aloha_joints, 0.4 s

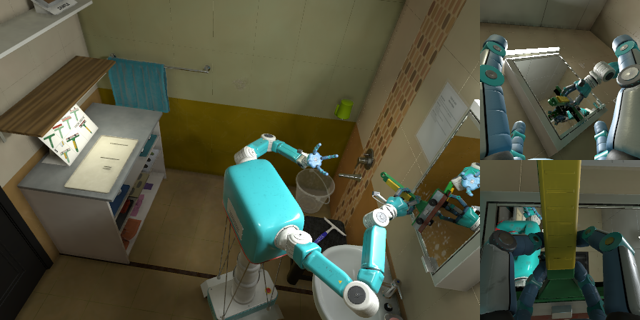R joints 85 104 -50 128 -131 42 -67, 480 -351 651, 98 18 2, 11 -68 72, 38, tips 0 -25 121, 25 0 122, 0 26 122, -25 0 121. L joints 53 49 -50 123 -130 -36 -60, 336 27 565, -11 -70 70, -99 6 -9, 126, tips 0 73 123, 73 0 123, 0 -73 123, -73 0 123. Torso joints 560. Base. Camera -511 -802 1541, 32 66 -68, 92 -37 7
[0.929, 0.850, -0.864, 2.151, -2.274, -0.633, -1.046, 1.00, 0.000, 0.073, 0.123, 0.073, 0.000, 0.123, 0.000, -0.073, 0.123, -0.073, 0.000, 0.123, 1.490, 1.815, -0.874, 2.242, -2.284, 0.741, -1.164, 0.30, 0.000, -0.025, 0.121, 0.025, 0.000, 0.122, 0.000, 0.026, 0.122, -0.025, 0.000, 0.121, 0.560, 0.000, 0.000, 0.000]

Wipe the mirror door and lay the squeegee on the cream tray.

[0.929, 0.850, -0.865, 2.150, -2.275, -0.634, -1.045, 1.00, 0.000, 0.072, 0.123, 0.073, 0.000, 0.123, 0.000, -0.073, 0.123, -0.073, 0.000, 0.123, 1.514, 1.661, -0.872, 2.214, -2.357, 0.853, -1.141, 0.18, 0.000, 0.003, 0.103, -0.015, -0.007, 0.089, -0.002, -0.009, 0.101, 0.013, -0.007, 0.095, 0.560, 0.000, 0.000, 0.000]
